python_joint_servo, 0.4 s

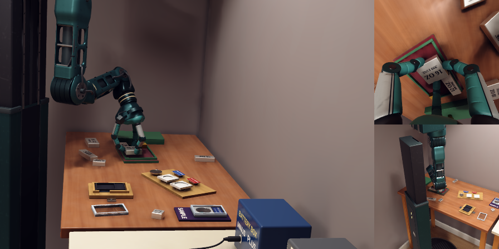R joints -79 -10 110 -41 -107 -80, 193 204 896, 3 3 -100, -87 50 -1, 48, tips 0 -37 151, 19 11 150, -33 19 151. Torso joints 826. Base. Camera 814 -1527 1393, -23 95 -21, 96 25 7
arm.servo_j([-1.378, -0.181, 1.914, -0.716, -1.876, -1.404])
arm.gripper.move(0.048)
arm.move_thumb(0.000, -0.037, 0.151)
arm.move_index(0.019, 0.011, 0.150)
arm.move_middle(-0.033, 0.019, 0.151)
torso.move(0.826)
base.move(0.000, 0.000, 0.000)

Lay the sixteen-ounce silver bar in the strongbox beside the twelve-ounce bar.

arm.servo_j([-1.393, -0.182, 1.914, -0.716, -1.884, -1.391])
arm.gripper.move(0.032)
arm.move_thumb(-0.001, -0.006, 0.137)
arm.move_index(0.009, 0.006, 0.146)
arm.move_middle(0.000, -0.014, 0.127)
